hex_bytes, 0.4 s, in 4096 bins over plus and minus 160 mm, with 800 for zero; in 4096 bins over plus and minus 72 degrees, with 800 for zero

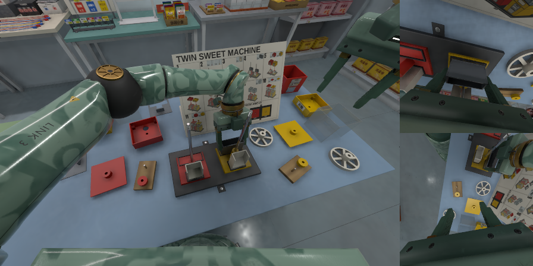R 293 194 243, -1 100 -1, -69 0 72, 60. L 112 434 270, 11 91 -39, 97 0 26, 79. Base. Head 0 54. Camera 496, 0 81 59, 100 0 0

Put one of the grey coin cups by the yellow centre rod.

8008008008008008007418177F583A8008008005EC800800800800800
